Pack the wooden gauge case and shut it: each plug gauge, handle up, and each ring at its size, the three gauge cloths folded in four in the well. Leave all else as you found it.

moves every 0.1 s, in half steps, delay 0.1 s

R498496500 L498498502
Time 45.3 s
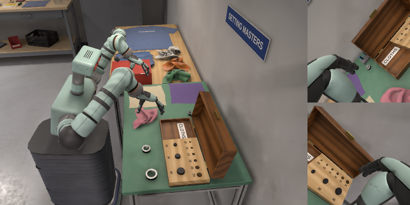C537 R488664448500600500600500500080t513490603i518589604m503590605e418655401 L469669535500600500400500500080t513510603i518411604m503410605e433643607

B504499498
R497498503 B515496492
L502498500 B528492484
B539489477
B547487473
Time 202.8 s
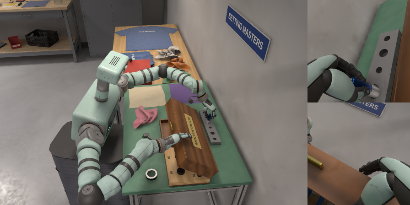C537 R523710449551572548578438509080t513492603i517590604m503590605e436695368 L570734522500600500413500550007t513469604i517449605m504450605e503695592

L498492502
hold
hold
hold
L498466500
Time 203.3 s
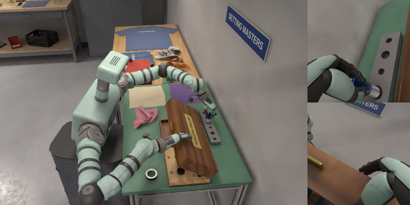C537 R523710449551572548578438509080t513493603i517590604m503590605e436695368 L570733522500600500413500550007t513469604i517449605m504450605e503695592

L497438503
L496434511
L495446524
L494462538
L493476551
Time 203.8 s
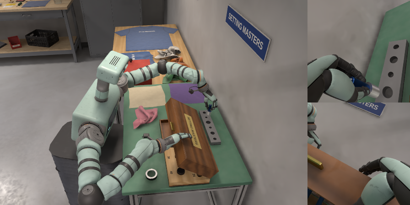C537 R523710449551571548578438509080t513493603i517590604m503590605e436696368 L570720525500600500413500550007t513469604i517449605m504450605e502690593

L490488564
L487494569500502500500
R498494500e504512499 L481496570500506502500
R502492502498502500500e511512502 L479496568500508502500e467496542
R509486502498502502500e517500504 L476496567500508500500e462492541
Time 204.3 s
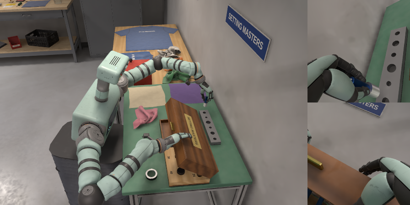C537 R523710449551572547578439509080t513492603i517590604m503590605e437697368 L566718545500600500415500553007t513469604i517449605m504450605e492688607

R513478501497502507500e522490507 L473498563500508500500
R519474502496502509500t499502500e529484510 L466498549500506500500
R526470504494502510500 L460498532500506502500t500486495i500510496m500506497
R530468504494504512500 L454498515
R531468503494504512500t500501500 L449498503500502502500
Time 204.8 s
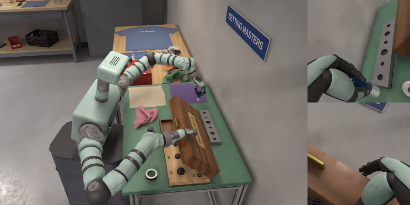C537 R528704450546577544583445510080t513493603i517590604m503590605e442693370 L557718556500600500418500558007t512470604i518450605m504450605e483686616

R533468503492504512500 L449498501500502500500
R536470504492504512500 L449498501500504500500i499508497
R538476506494502512500 L447498502
R542484505497502513500 L449498499500502502500
R544490504497502513500 L450498497500502502500
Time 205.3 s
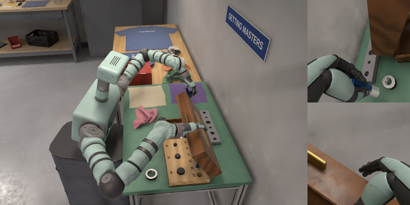C537 R539698451537585538589457511080t513494603i517590604m503590605e454688375 L543719557501600500420500560007t512470604i518450604m503450605e473683622

R546492504497502513500 L449498493
R544494502499502513500t501500500 L451498491498502500500t503486495
R544498502498500511500t501499500 L452500488
R542500505496500511500t500497501 L452500486
R542502505496502511500t500496500 L453498482500498502500
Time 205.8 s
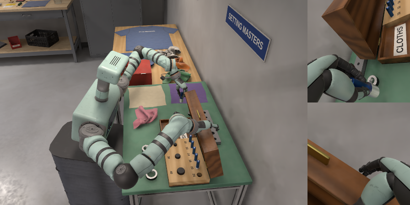C537 R552698453525590536594469511080t513493603i517590604m503590605e466687383 L530720554501600499420501561007t512470604i518450604m503450605e464679625

R542506505496502511500 L454498480
R540510503498502509500t500499500 L457500475500498500500
R537510502498502509500i500497501 L465500471
R533512501498500509500 L474498467500502500500
R525510502497500507500i500496502 L487498462500506500500
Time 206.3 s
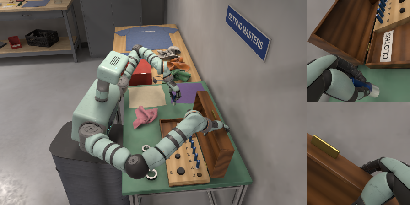C537 R564701454514593533597481512080t513489603i518591603m503590605e477685395 L519721547500600500420500560007t512470604i518450604m503450605e463678625

R519508502499502504500 L495500452500512500500
R512498499498502502500i500495502 L499500441500516500500
R510486498i500495502 L501500434498516500500
R508468498501500496500 L500498428498514500500e570516457
R504454499501500494500i500501500 L502498426500510500500e573516451
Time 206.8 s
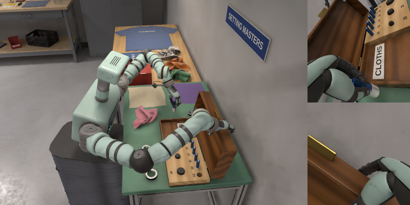C537 R569699454513594532598483511080t513490603i518586605m503590605e480684399 L519722530500600500428500570007t512470604i518450604m503450605e480683617

R500442500501500487500i500503499 L503498423500506500500e573518442
R498438498502500481500 L504498425
R490438490501502479500 L504498425
R479446480501504479500 L505498425
R470460468500504484500 L505498425500500498500
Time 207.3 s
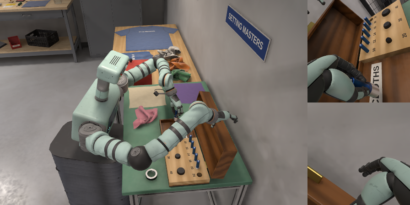C537 R568683452528590533594468510080t513490603i518589604m503590605e477679397 L521722509499600500430499572007t512470604i518450604m503450605e498686600

R462470457500506490500 L505498425
R458474452498508492500 L506496427
R456474451498510492500 L506498427
R456476451499508494500 L506498427
R456478451499508494500 L506496427
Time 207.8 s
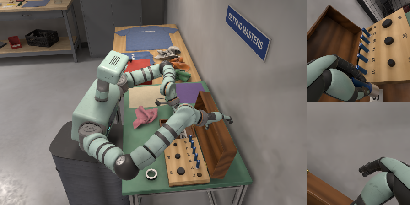C537 R559677440538588530591460503080t513490603i518589604m503590605e467678387 L524723490499600500430499572007t513470604i518450604m503450605e506686583

R454480451499508494500 L506498427
R452480453497508497500 L506498429
R451484458494508501500 L506496429
R450488460493510506500 L507496431
R446492463492510510500 L507498441
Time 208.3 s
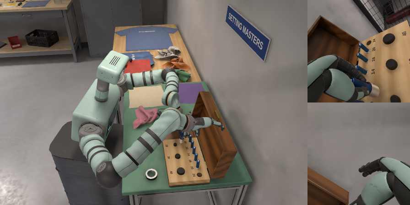C537 R545673425542588523590457496080t513490603i518589604m503590605e450675377 L526723467499600501430499572007t513470604i518450604m503450605e511686558

R445494465491508512500 L505498452
R446494469491508512500 L505498458
R451496472492508512500 L506496462
R458496477494506510500 L507496457
R467494481494506510500 L507498449
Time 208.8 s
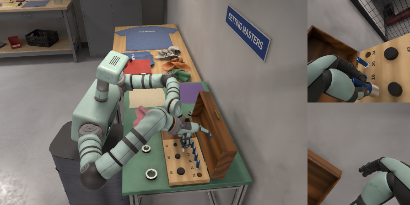C537 R531672415535593513594466492080t513490603i518589604m503590605e439672374 L528723454499600500430499572007t513470604i518450604m503450605e510687545

R479496488 L507498449
R491496496 L506498455
L504496464
R497496505 L502496473
R497496505 L501496487
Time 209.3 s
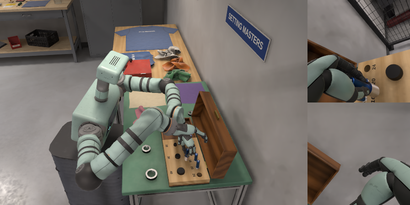C537 R529672413532594511595469491080t513490603i518589604m503590605e437672373 L530724441499600500430499572007t513470604i518450604m503450605e507688532

hold
L498496502
hold
hold
L502496498
L506498490
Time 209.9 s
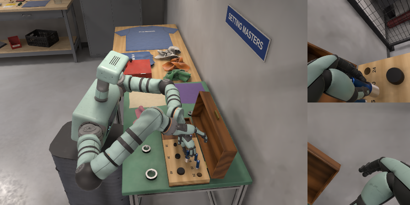C537 R529672413532594511595469491080t513490603i518589604m503590605e437672373 L531724440500600500430500572007t513470604i518450604m503450605e507688531

L509498484498500498500
L514498478
L515500476497500497500
L517500474
L518500471
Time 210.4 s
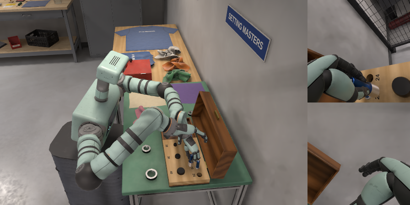C537 R529672413532594511595469491080t513490603i518589604m503590605e437672373 L535725434501600499430502572007t513470604i518450604m503450605e504690524

L517502474497500497500
L519504477
L523506483
L522510489
L519510494
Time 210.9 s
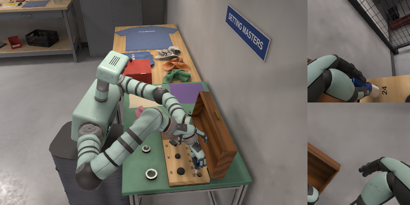C537 R529672413532594511595469491080t513490603i518589604m503590605e437672373 L541727427502600498430503572007t513470604i518450604m503450605e499691516

L512510497
L504508501
L501504504
hold
hold
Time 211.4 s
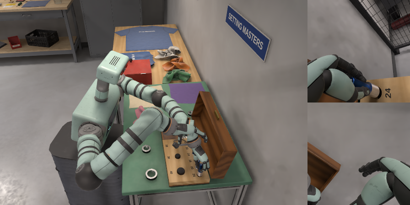C537 R529672413532594511595469491080t513490603i518589604m503590605e437672373 L544730426502600498430503572007t513470604i518450604m503450605e497693512

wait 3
L495494505
hold
hold
Lt503485495m500505498
hold
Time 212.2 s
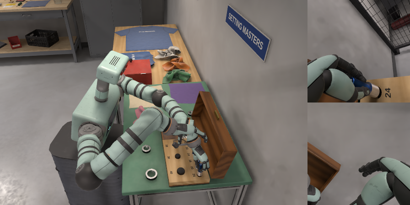C537 R529672413532594511595469491080t513490603i518589604m503590605e437672373 L544730426502600498430503572007t513470604i518450604m503450605e497693513

hold
hold
L497496505500500502500
L497500505
L497504505
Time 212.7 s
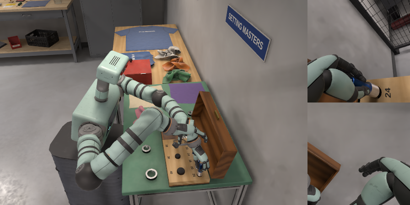C537 R529672413532594511595469491080t513490603i518589604m503590605e437672373 L544730426501600498430502572006t514469604i518450605m503450605e497693512

hold
L497498505
L495498503
L495500503
L497500505
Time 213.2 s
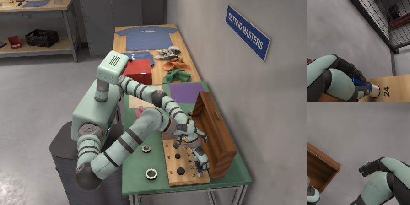C537 R529672413532594511595469491080t513490603i518589604m503590605e437672373 L544732426501600498430502572006t514469604i518450605m503450605e497694512

L497500505t501486495
L497502505
L497502505
L497502505
L497504505
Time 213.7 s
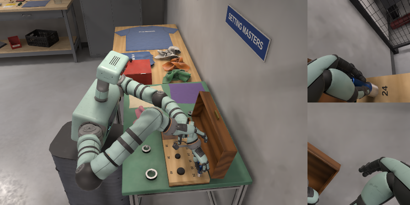C537 R529672413532594511595469491080t513490603i518589604m503590605e437672373 L544733426501600498430502572006t513469604i518450605m503450605e497695513

L497506503
L497504503
L497504505
L497504505
L497504503
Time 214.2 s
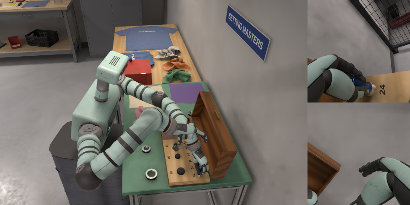C537 R529672413532594511595469491080t513490603i518589604m503590605e437672373 L544736426501600498430502572006t513469604i518450605m503450605e498696513

L497502503
L497500505
L497500505t500486495
L497502505
L497502505
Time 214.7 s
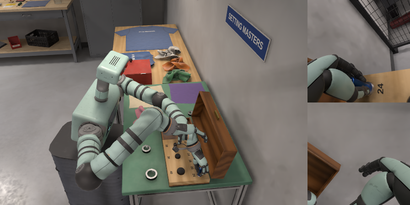C537 R529672413532594511595469491080t513490603i518589604m503590605e437672373 L544737426501600498430503572006t513469604i518450605m503450605e498697513

L497504505
hold
L499496504
hold
hold
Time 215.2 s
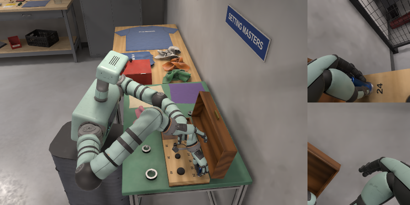C537 R529672413532594511595469491080t513490603i518589604m503590605e437672373 L544737426501600498430503572006t513469604i518450605m503450605e497697513

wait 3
Lt500491497i500506498m500504498
Lt500498500i500501500m500501500
Lt500501500i500499500m500499500
Lt500501500i500498500m500498500
Lt500502500i500498500m500498500
Lt500502500i500497500m500497500
Lt500509499i500492500m500493500
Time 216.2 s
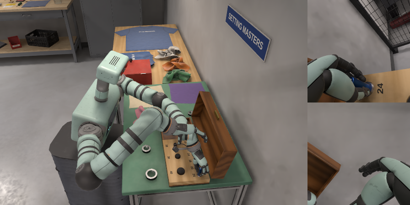C537 R529672413532594511595469491080t513490603i518589604m503590605e437672373 L544737426501600498430502572011t513472605i518447605m502448605e498697513

Lt500509499i499491500m501493500
Lt500508500i499494500
Li500499500
hold
hold
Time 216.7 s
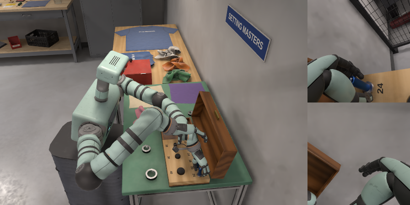C537 R529672413532594511595469491080t513490603i518589604m503590605e437672373 L544737426501600498430502572028t513481605i518440605m503441605e498697513

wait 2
L497492505
L497480505
L497468503
L497464503
L495464505
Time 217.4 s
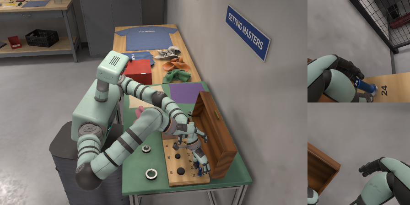C537 R529672413532594511595469491080t513490603i518589604m503590605e437672373 L544732426501600498430502572028t513481605i518440605m503441605e497694512

L497464505
L497468503
L497482503
L497492505
hold
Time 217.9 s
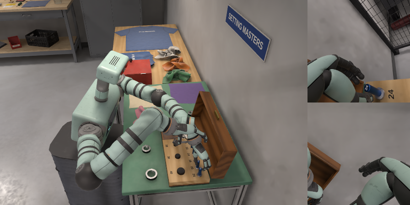C537 R529672413532594511595469491080t513490603i518589604m503590605e437672373 L544726426501600498430502572028t513481605i518440605m503441605e497691512

hold
L476488528500498500500t500503500i500496500m500496500
L453482556502496502500t500509500i500491500m500490500
L450484571t500511500i500489500m500488500
L455484574503498503500t500509500e533486574
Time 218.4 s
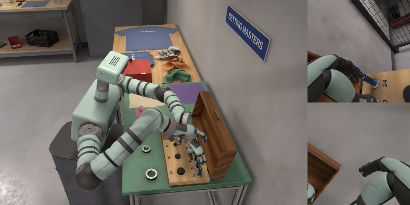C537 R529672414532594511595469491080t513490603i518589604m503590605e437672373 L536724436502600498429502570042t512488605i518433605m503432605e505691526

L464490576503496503500m500496500
L473492578
L481496580502498502500
L486498583
L487498585
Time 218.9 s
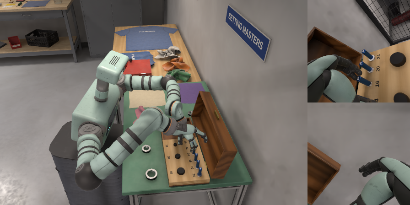C537 R529672413532594511595469491080t513490603i518589604m503590605e437672373 L530723457502600499427502568051t512493605i518429605m503428605e511688548

L485498586503498503500
L485496586
L487496585500498502500
L487498585
L487498585502498502500
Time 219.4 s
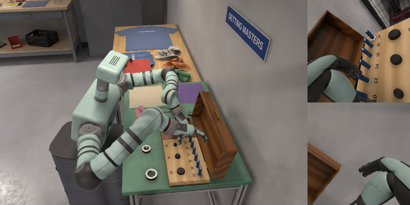C537 R529672413532594511595469491080t513490603i518589604m503590605e437672373 L526723480501600499426501567051t512493605i518429605m503428605e510688571

L487498585502498502500
L486498583502498502500
L486498583
L487498585500498502500
L487498585
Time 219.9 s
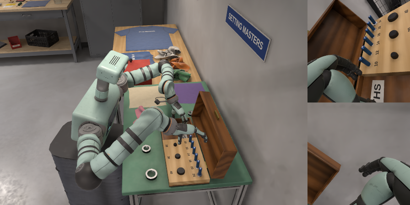C537 R529672413532594511595469491080t513490603i518589604m503590605e437672373 L523723503501600499425501566051t512493605i518429605m503428605e502687593

L488498583502498502500
L494500583502496500500
L498502582
L506504581
L514506581
